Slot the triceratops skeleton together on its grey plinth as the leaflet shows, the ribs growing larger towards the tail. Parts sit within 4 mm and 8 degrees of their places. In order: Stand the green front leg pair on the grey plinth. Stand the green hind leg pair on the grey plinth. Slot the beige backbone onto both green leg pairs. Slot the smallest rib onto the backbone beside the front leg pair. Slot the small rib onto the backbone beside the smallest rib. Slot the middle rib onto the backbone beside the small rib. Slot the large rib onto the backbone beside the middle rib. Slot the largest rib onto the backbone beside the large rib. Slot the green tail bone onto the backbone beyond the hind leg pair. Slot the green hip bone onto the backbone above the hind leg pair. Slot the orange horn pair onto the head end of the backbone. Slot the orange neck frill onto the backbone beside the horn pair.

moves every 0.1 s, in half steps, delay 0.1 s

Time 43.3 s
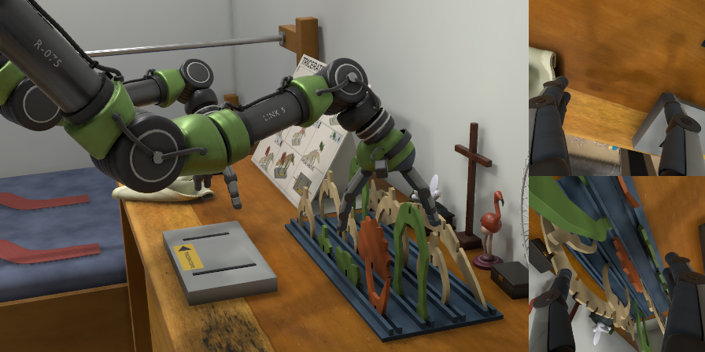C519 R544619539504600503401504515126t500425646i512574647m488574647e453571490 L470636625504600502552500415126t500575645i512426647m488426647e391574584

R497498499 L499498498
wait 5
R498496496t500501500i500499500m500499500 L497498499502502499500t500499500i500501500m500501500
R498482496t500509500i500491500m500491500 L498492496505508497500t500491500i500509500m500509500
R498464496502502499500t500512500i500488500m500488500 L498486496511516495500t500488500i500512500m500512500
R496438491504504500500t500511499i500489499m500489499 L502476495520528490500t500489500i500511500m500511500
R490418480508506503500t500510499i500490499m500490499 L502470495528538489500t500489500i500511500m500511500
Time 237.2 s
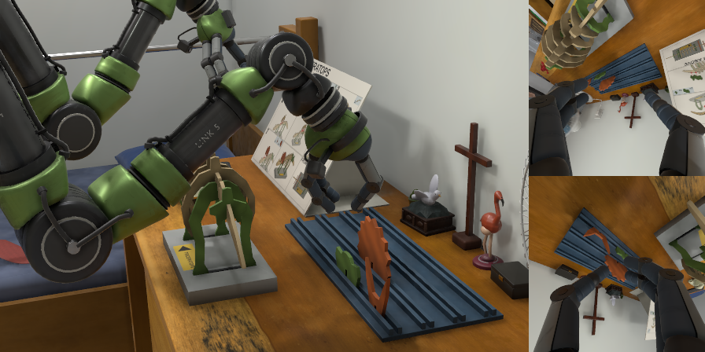C519 R522599509510593535408495539020t500481646i512518646m488518646e433588464 L483575607534586461547520586080t500549645i512452647m488452647e406585578

hold
hold
hold
hold
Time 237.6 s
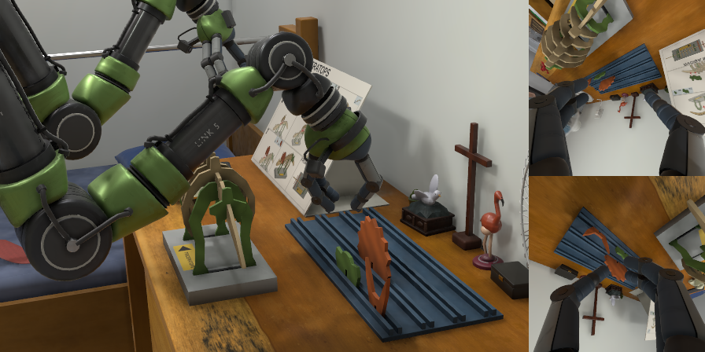C519 R523599509510593535408495539020t500481646i512518646m488518646e433588464 L483575606534586461547520586080t500549645i512452647m488452647e406585578

hold
R500506509500492500500
R503518516498482501500
R508532530499470503500
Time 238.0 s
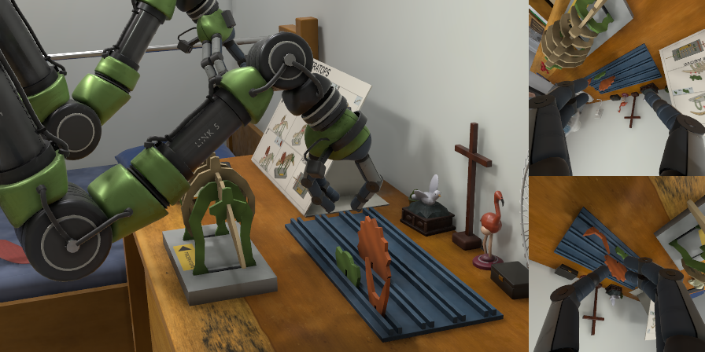C519 R523599510509593535408495538020t500481646i512518646m488518646e433588464 L483575606534586461547520586080t500549645i512452647m488452647e406585578

R511546541499458503500
R516560557501446502500
R519572566504438498500
R521580572506436495500
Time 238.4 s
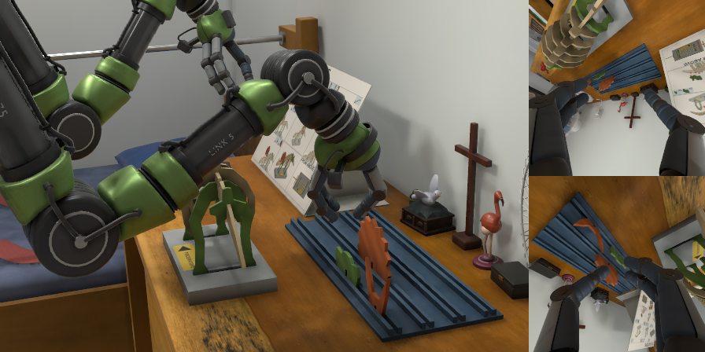C519 R524606516500594535402494517020t500481646i512518646m488518646e435587465 L483575606534586461547520586080t500549645i512452647m488452647e406585578

R523584571510440493500
R520578559511454490500
R516570543509468491500
R510558526508480494500
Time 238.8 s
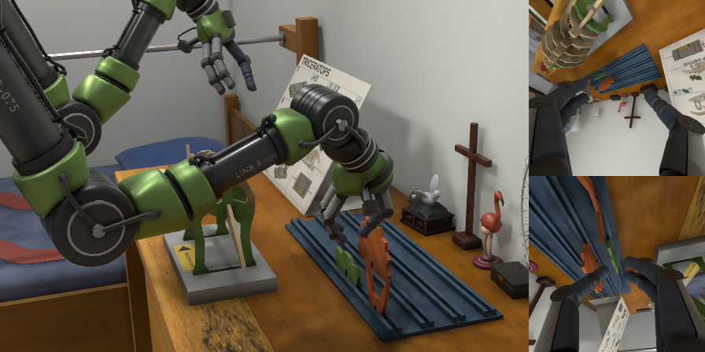C519 R528620529490592537402496482020t500481646i512518646m488518646e440585467 L483575606534586461547520586080t500549645i512452647m488452647e406585578

R505546515
R501528506
R498514501
hold
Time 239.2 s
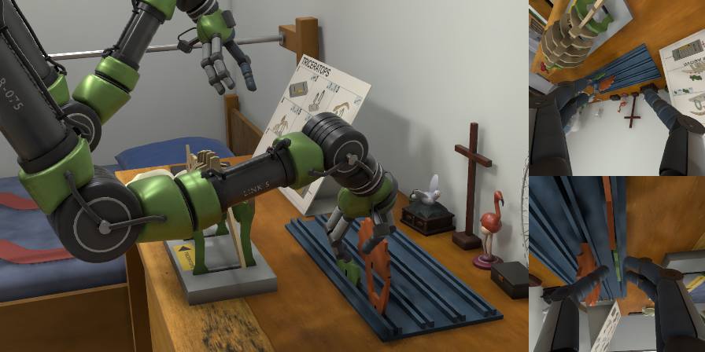C519 R530629532489591539404499473020t500481646i512518646m488518646e441584468 L483575606534586461547520586080t500549645i512452647m488452647e406585578

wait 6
R498498496
hold
hold
hold
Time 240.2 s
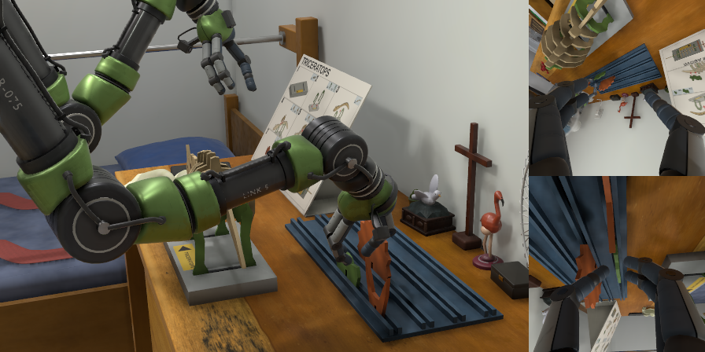C519 R530630532489591539404500473020t500481646i512518646m488518646e441584468 L483575606534586461547520586080t500549645i512452647m488452647e406585578

R499508498499498498500
R497520499t500504500i500496500m500496500
R497530499t500506498i500496499m500496499
R497534499502500499500t500503500i500498500m500497500
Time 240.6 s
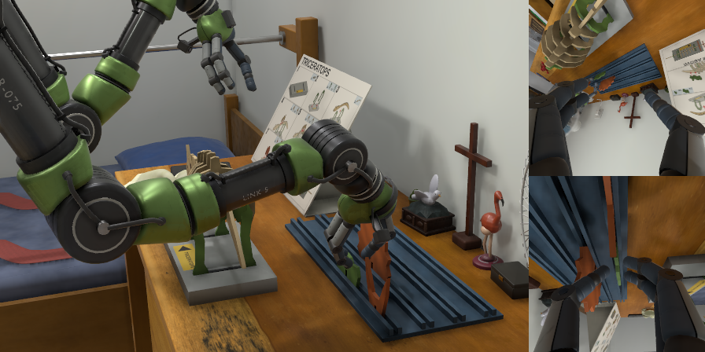C519 R530632532489592538404500472017t500483646i512516646m488517646e441584468 L483575606534586461547520586080t500549645i512452647m488452647e406585578

R499532498t500506498i500496499m500495499
R499530498t500513494i500490496m500490496
R499518498t500502500i500499500m500499500
Rt500494503i500503502m500504502
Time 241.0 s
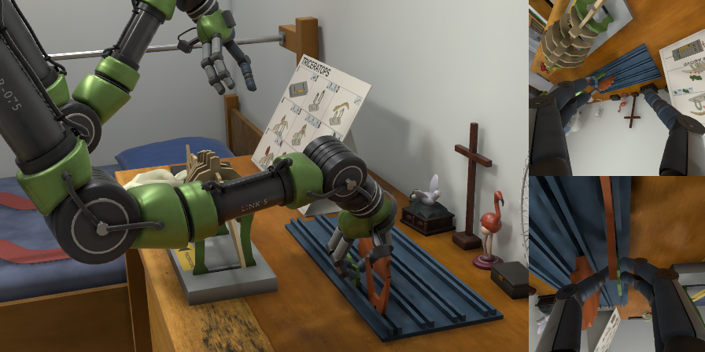C519 R530637532489591539404501473002t500491642i512511644m488510645e441585468 L483575606534586461547520586080t500549645i512452647m488452647e406585578

R496504497t500492503i500504502
Rt500500502i500499501m500498501
Rt500504500i500496500m500495500
Rt500505500i500495500m500494500
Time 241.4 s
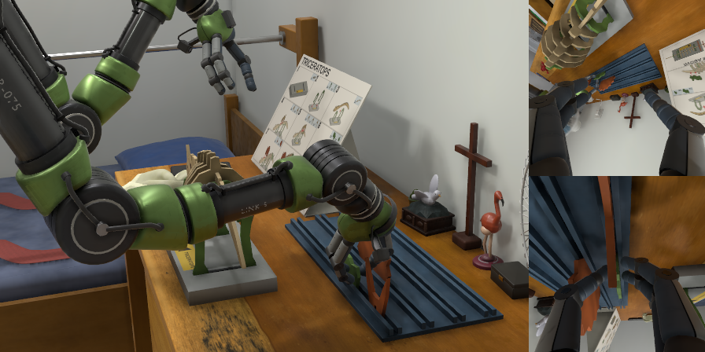C519 R530638532489591539404501473010t500486646i512513647m488513647e441585467 L483575606534586461547520586080t500549645i512452647m488452647e406585578

Rt500506500i500495500m500494500
Rt500501500i500495500m500494500
Rt500505498i500497499m500496498
Rt500514492i500490495m500489494
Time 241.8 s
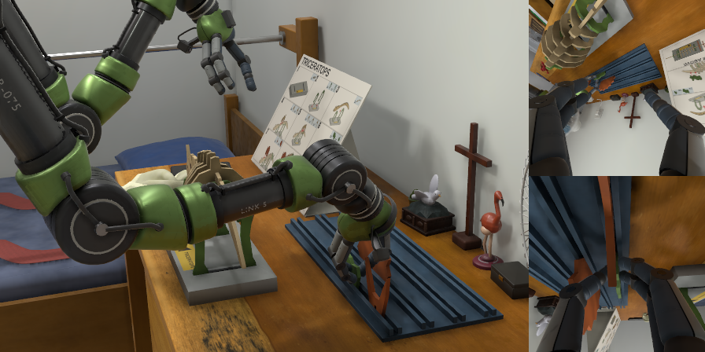C519 R530638532489591539404501473003t500489646i512509647m488508648e441585467 L483575606534586461547520586080t500549645i512452647m488452647e406585578

Rt500523487i500484492m500483491
Rt500525486i500482491m500481490
Rt500523487m500480490
R499498498i500482491
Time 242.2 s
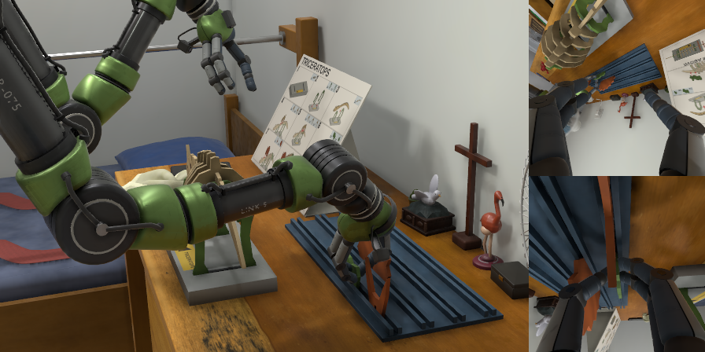C519 R530638532489591539404501472000t500491645i512508646m488508647e441585467 L483575606534586461547520586080t500549645i512452647m488452647e406585578

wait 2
R499484498500500500500
R499466498
R499444498500502500500
R498426496498506501500
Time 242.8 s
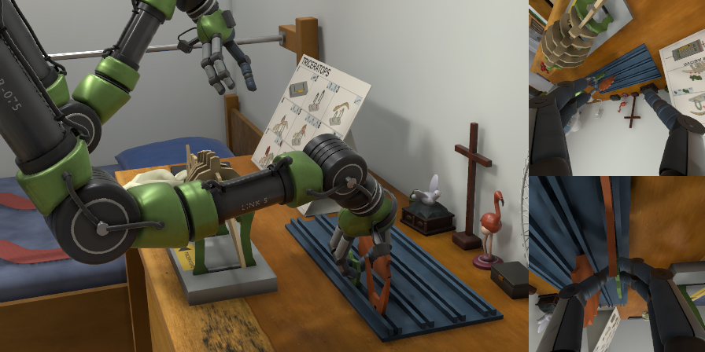C519 R530635532489591539404500472000t500491645i512508646m488508647e441585468 L483575606534586461547520586080t500549645i512452647m488452647e406585578

R499402494495514503500
R503380488494524505500
R511368477492538506500
R518366464494552505500
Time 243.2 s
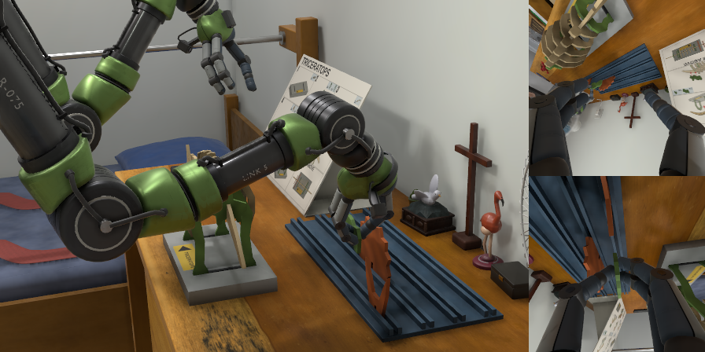C519 R530618531491592538402498482000t500491644i512508646m488508647e442584468 L483575606534586461547520586080t500549645i512452647m488452647e406585578

R529370450495562503500
R535376439497568499500
R538390435498564496500
R536408436500558496500
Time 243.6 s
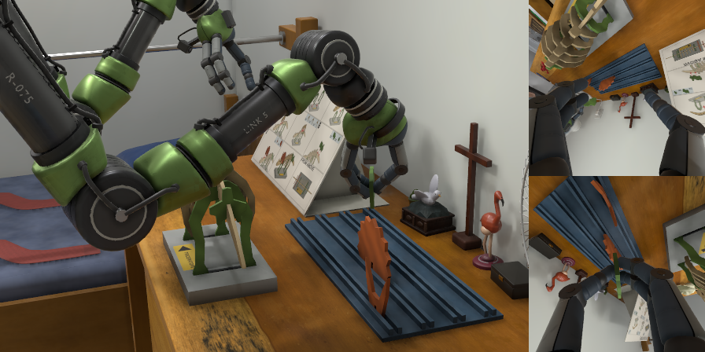C519 R536597523504593536402497517000t500491644i512508646m488508647e446582471 L483575606534586461547520586080t500549645i512452647m488452647e406585578

R530430448501546497500
R521450461501534497500
R511472477
R505486487
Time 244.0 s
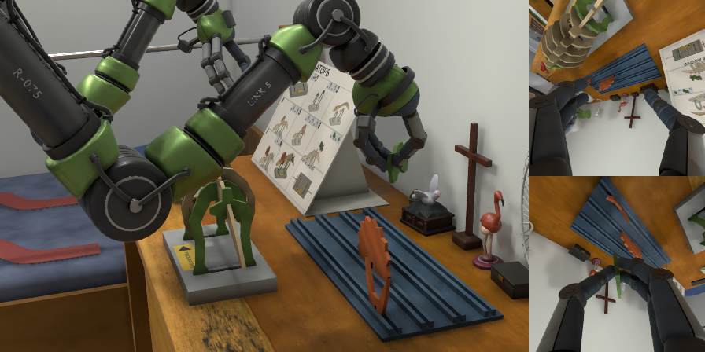C519 R541585515515593534409499542000t500491644i512508646m488508647e450579472 L483575606534586461547520586080t500549645i512452647m488452647e406585578

hold
R498498496
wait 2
B498502500
B493508500
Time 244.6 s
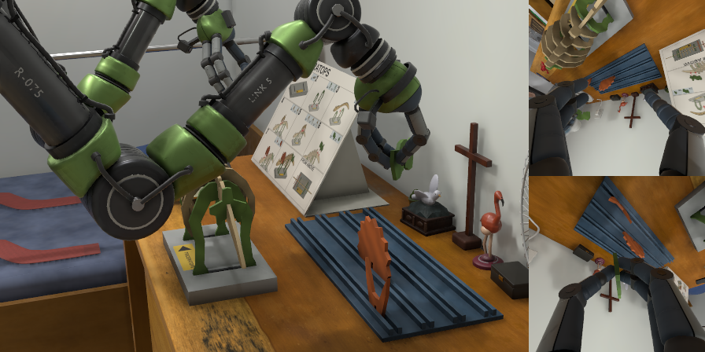C519 R542584514516593534410499544000t500491644i512508646m488508647e451579472 L483575606534586461547520586080t500549645i512452647m488452647e406585578

B485518500
B476527500
B469535500
B464542500
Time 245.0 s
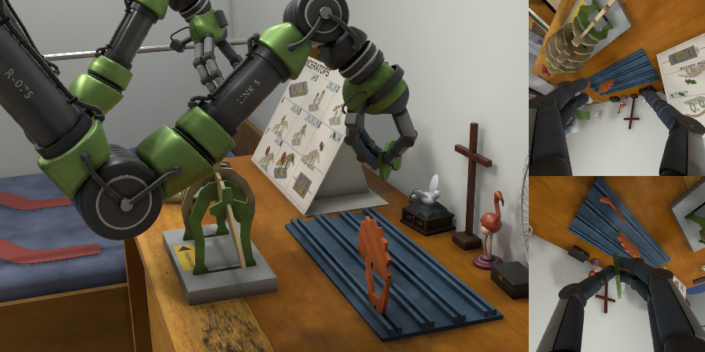C519 R536585518515593534410498544000t500491644i512508646m488508647e443579477 L477575610533586462547520586080t500549645i512452647m488452647e399586583

Rt500522488i500482490m500480489 B460547500
B457549500
B457549500
B459547500
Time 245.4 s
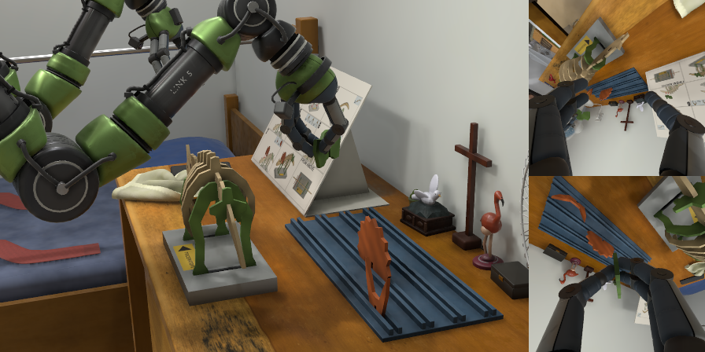C519 R512584533516593534410499543000t500491645i512508646m488508646e422579491 L454575626534586461547520586080t500549645i512452647m488452647e377586597

R500500496502502499500 B462544500
B466539501
B472532501
R502500495 B479524500
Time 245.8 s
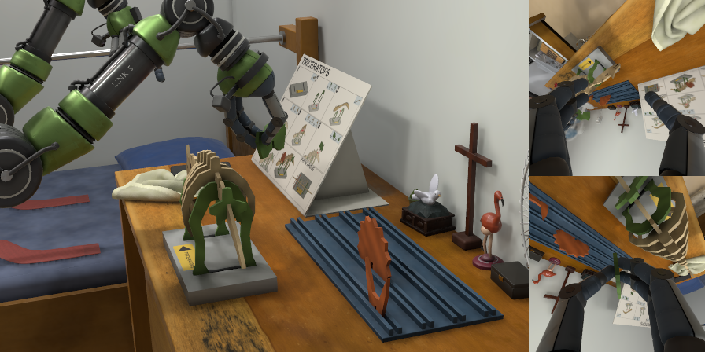C519 R489584549516593534410500544000t500491645i512508646m488508646e397579507 L430575641534586461547520586080t500549645i512452647m488452647e353585613

B486516500
hold
hold
hold
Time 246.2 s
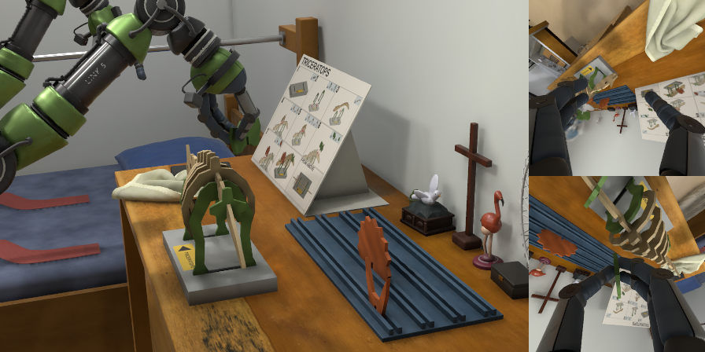C519 R483584553516593534410500544000t500491645i512508646m488508646e393579510 L424575646534586461547520586080t500549645i512452647m488452647e348585616

R498492487501508497500 B499501500
R489478481500520496500
R479466470502534495500
R473464462502548495500
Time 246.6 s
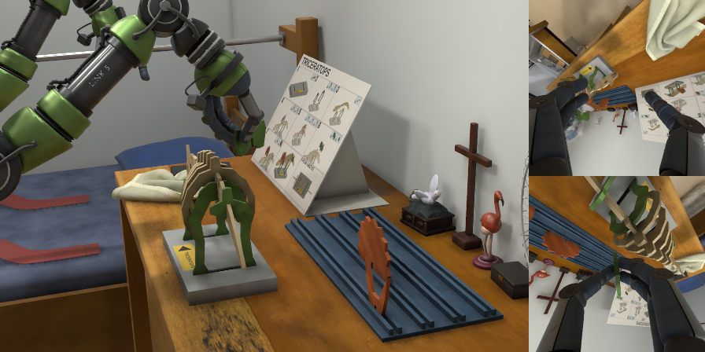C519 R483583550519592533413500550000t500491645i512508646m488508646e391580510 L425575645534586462547520586080t500549645i512452647m488452647e348586616

R468476458505560497500
R459492460509568500500
R448514470510570502500
R440530482511568504500
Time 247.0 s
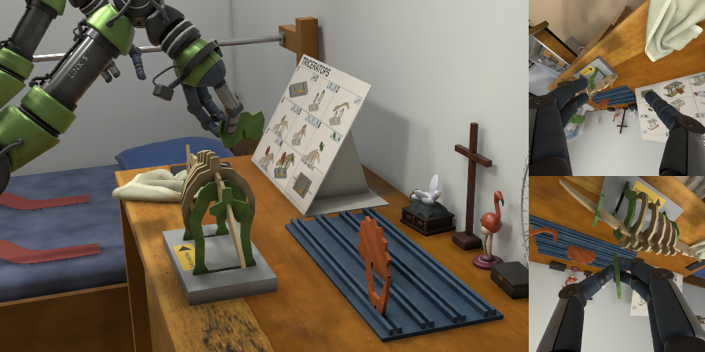C519 R478579545530591529432500573000t500491645i512508646m488508646e389581510 L424575645534586461547520586080t500549645i512452647m488452647e348585617

R441546493507558505500
R448554498504546505500
R462556500502530504500
R479550501502518504500
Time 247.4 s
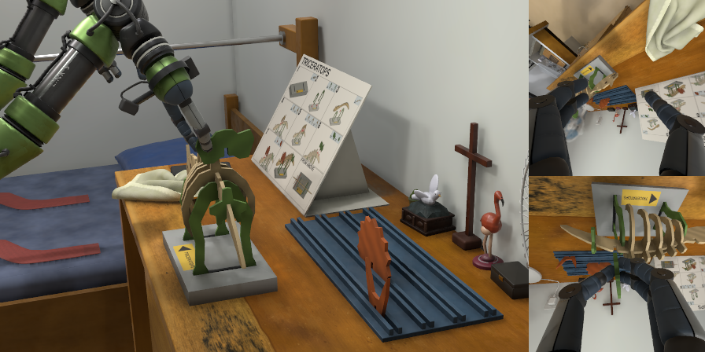C519 R470586543537590521462494592000t500491645i512508646m488508646e382584510 L424575645534586462547520586080t500549645i512452647m488452647e348585617

R490534498
hold
hold
Rt500521489m500479489
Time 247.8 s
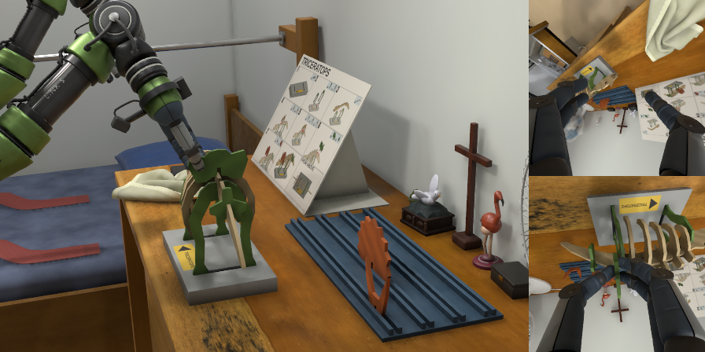C519 R467593543537591519469493595000t500491645i512508646m488508646e378585509 L424575645534586462547520586080t500549645i512452647m488452647e348585617

R497498499
hold
hold
hold
R501498497499500498500
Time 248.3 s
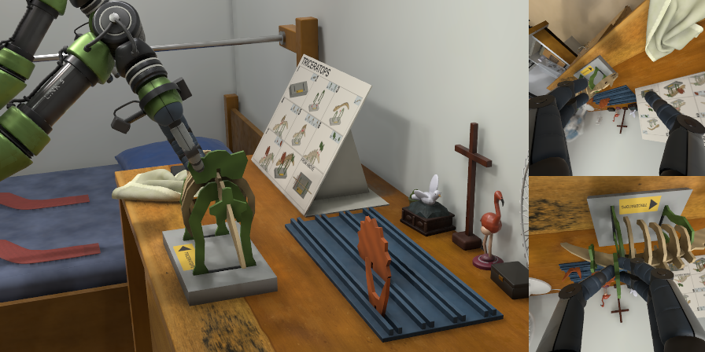C519 R467593543537591519469493595000t500491645i512508646m488508646e378585509 L424575645534586462547520586080t500549645i512452647m488452647e348585617

R502500499
R502506499
R499512498
R497514499
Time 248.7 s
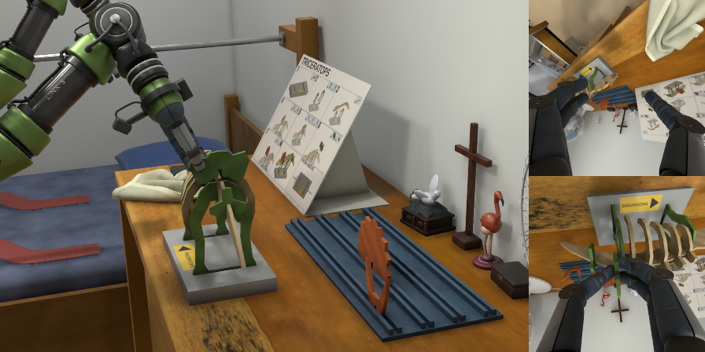C519 R468593543538591518469494595000t500491645i512508646m488508646e378585509 L424575645534586462547520586080t500549645i512452647m488452647e348585617

R496514497
R499512498499500498500
R499512498
R499510498
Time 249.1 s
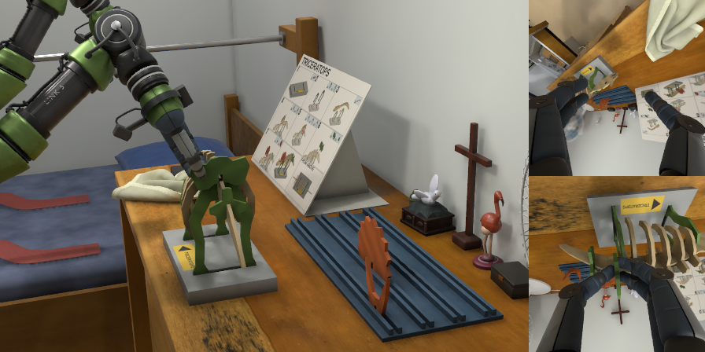C519 R468596543538591518469494595000t500491645i512508646m488508646e377586508 L424575645534586462547520586080t500549645i512452647m488452647e348585617

R497510499
hold
R499504498
R499498498
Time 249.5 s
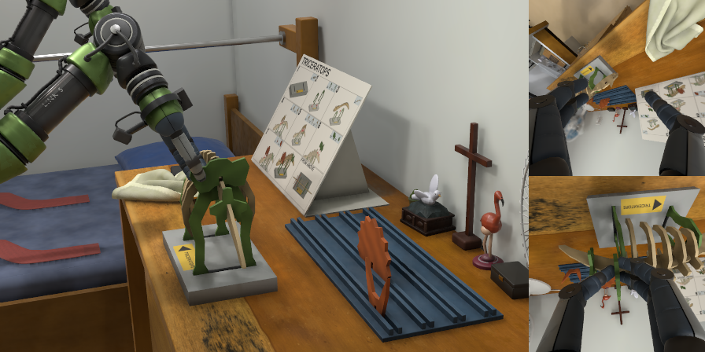C519 R467597543539590518469495595000t500491645i512508646m488508646e376586508 L424575645534586461547520586080t500549645i512452647m488452647e348585617

R499496498
R499496498
hold
hold
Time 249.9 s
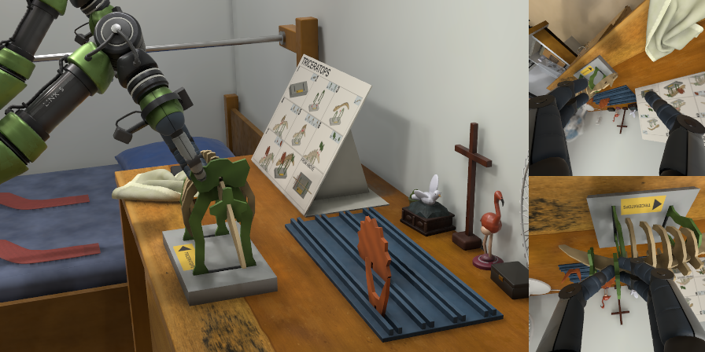C519 R468597543539591518469495595000t500491645i512508646m488508646e377586508 L424575645534586462547520586080t500549645i512452647m488452647e348585617

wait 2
Rt500511495i500490496m500489495
Rt500501500i500499500m500499500
Rt500499500i500501500m500501500
Rt500498500i500503500m500502500
Rt500497499i500503499m500503499
Rt500496499i500504499m500504499
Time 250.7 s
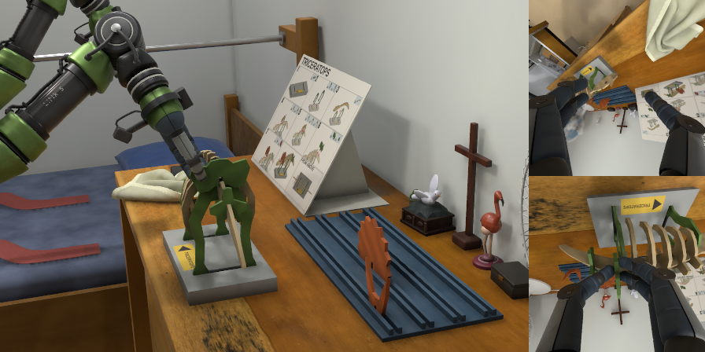C519 R468597543539591518469494595006t500488645i512511646m488511647e377586508 L424575645534586462547520586080t500549645i512452647m488452647e348585617

Rt500497500i500502500m500503500
Ri500502501m500503501
R499492498t500499501i500502501
R502482499t500499501m500502500
R512468501
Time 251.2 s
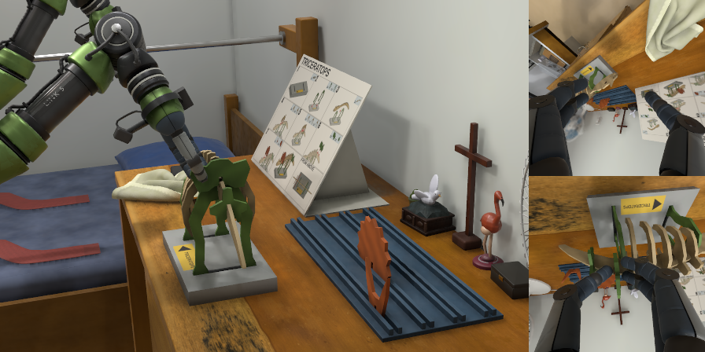C519 R468596543539591518469494595012t500485645i512514646m488514647e377586508 L424575645534586462547520586080t500549645i512452647m488452647e348585617

R527460505t500499500
R540456510
R552456511
R548466503
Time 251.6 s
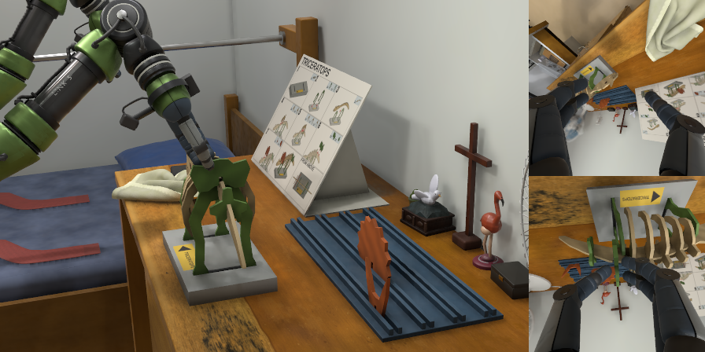C519 R471591544539590518469494595014t500484645i512515647m488515647e382584511 L424575645534586462547520586080t500549645i512452647m488452647e348585617

R538478491
R523494482500500500500
R511504481
R504512485
